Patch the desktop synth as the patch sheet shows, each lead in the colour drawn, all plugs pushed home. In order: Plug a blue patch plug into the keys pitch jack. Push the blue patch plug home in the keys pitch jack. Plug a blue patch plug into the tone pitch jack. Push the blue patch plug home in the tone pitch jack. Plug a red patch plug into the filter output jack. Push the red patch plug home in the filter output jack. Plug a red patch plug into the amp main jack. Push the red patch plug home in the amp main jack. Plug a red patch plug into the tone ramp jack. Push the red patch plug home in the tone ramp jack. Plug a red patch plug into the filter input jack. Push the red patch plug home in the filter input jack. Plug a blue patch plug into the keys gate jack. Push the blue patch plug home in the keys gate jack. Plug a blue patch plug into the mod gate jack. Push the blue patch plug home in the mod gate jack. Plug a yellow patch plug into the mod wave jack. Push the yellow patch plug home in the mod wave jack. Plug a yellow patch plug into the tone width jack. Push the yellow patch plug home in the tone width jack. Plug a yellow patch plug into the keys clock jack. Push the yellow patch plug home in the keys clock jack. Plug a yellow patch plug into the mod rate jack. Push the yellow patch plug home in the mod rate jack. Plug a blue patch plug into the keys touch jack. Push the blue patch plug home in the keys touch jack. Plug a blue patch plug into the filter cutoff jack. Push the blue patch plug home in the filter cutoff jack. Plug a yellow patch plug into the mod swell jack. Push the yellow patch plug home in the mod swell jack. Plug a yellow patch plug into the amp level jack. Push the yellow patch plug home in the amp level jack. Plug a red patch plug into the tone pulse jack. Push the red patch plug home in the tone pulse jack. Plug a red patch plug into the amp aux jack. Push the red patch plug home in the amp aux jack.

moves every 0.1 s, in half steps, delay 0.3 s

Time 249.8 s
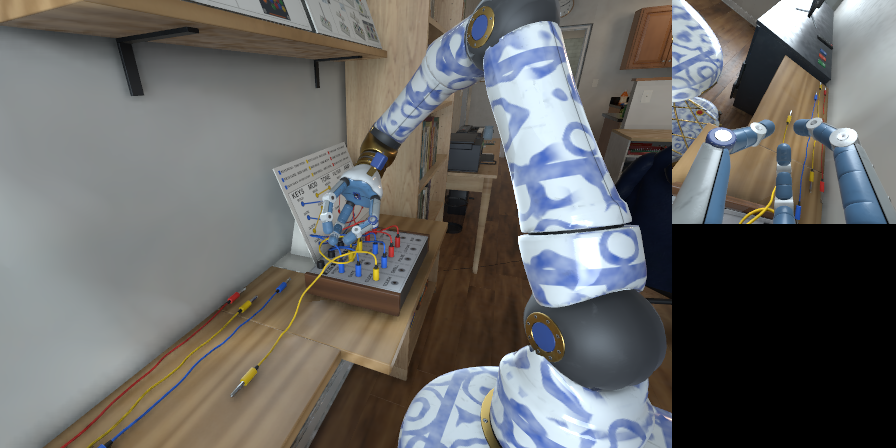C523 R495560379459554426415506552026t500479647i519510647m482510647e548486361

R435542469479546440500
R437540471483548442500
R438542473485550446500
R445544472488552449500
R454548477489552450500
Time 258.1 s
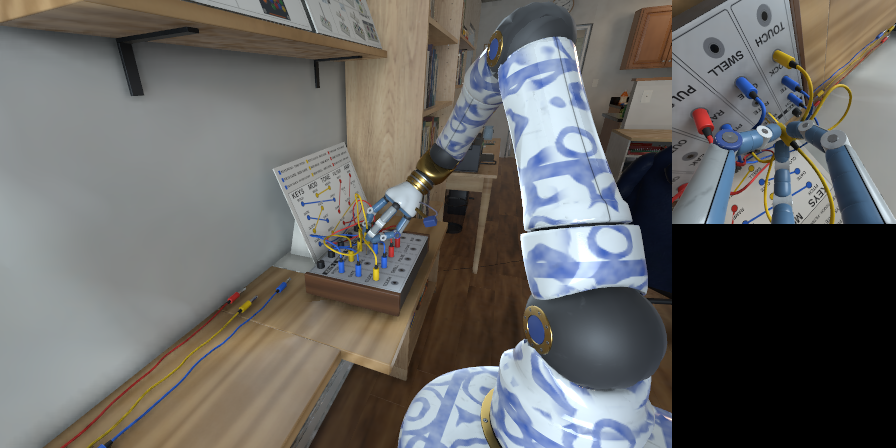C523 R518581425431572487429430493011t500487645i512505647m486505646e561488366

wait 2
R499510498499500496500
R499518498498500491500
R499522498497500492500
R500522500498500494500
R500522500
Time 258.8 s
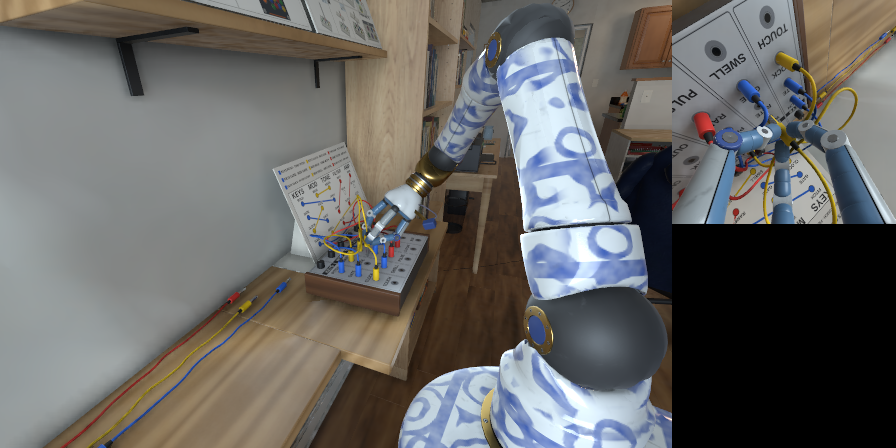C523 R518583425434574487426433493010t500488645i512505647m486505646e561488367

R499522498
R499518498
R500514500t500499501
hold
R500506500
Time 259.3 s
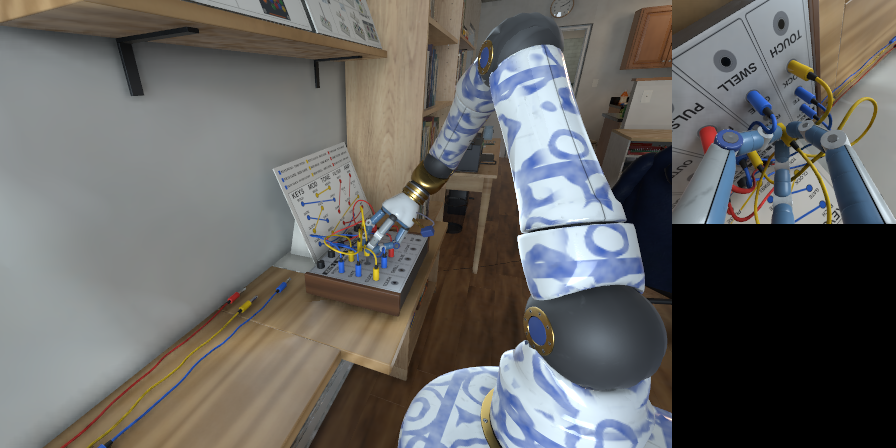C523 R518588425436575486425435494010t500489644i512505647m486505646e560490369

hold
hold
hold
hold
Rt500498501i497500499m503500499
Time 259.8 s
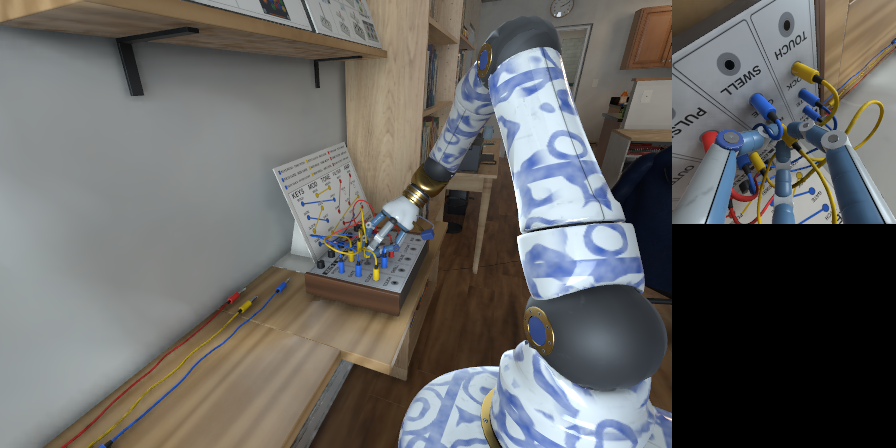C523 R518589425436575486425435494011t500488645i512506647m486507646e560491370

Rt500494501i502502499m499502500
Rt500492502i505504500m497503501
Rt500493501i505504500m496503500
Rt500495501m497503500
R500498500500500497500t500496501m498501500
R497496500502502483500
R492496499505502468500
R488496497508500455500
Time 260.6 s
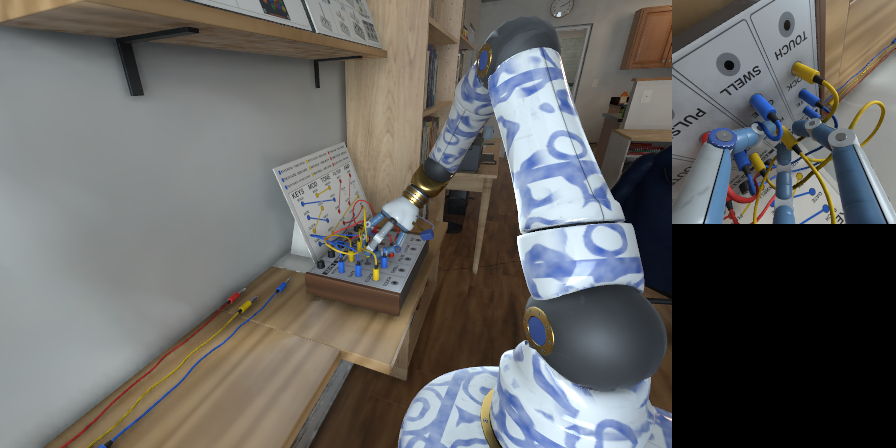C523 R518590425437576486424435494024t500480647i518510647m483510646e560491370

R488496497510500449500i499500500
R488494497512500447500t500501499
R488492497514500446500
R489494499512502450500t500502499
R490494500511502459500t500503500i497499500m502499500
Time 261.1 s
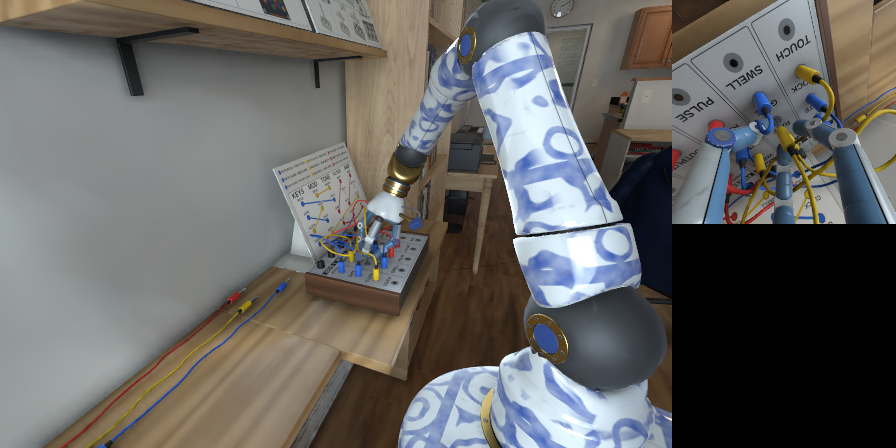C523 R516589424475597494404475490025t500478647i517510647m483510646e547486361

R493496501506500475500t500505500i496498500m504498500
Ri496498500m504498500
R500500500500500497500t500505500i496498500m504498500
Rt500505500i496498500m504498500
Rt500505500i495498500m505498500
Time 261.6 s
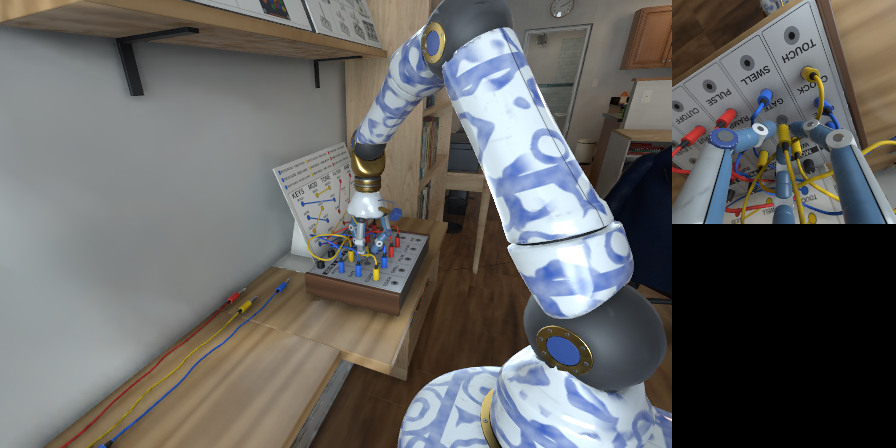C523 R515588425499600500401499489017t500483646i514508647m485508647e537486356

Rt500505500i499500500m500501500
Rt500506498i491495496m509496496
Rt500518490i476486484m524487484
Rt500528480i465480469m536480469
R500502500t500530477i462479463m538478464
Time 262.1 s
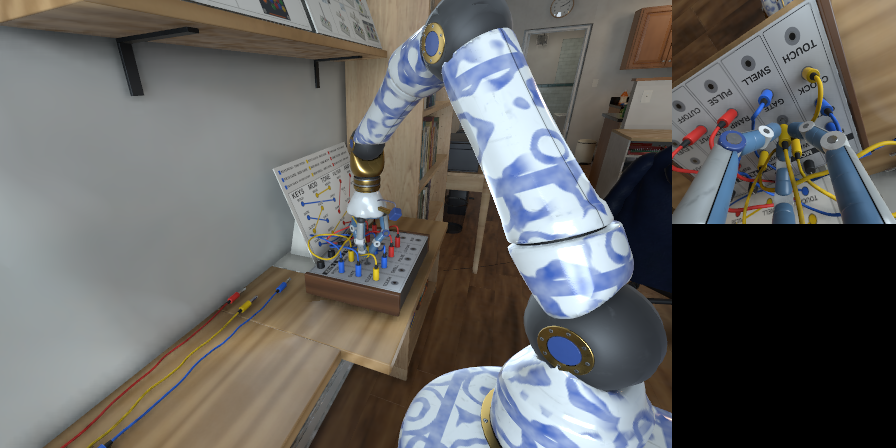C523 R515588424500600500401500489009t500489647i511506647m488507647e537486356

R500508500t500529478i463479464
R500514500
R503520500t500528480m538479465
R503528500
R500536500
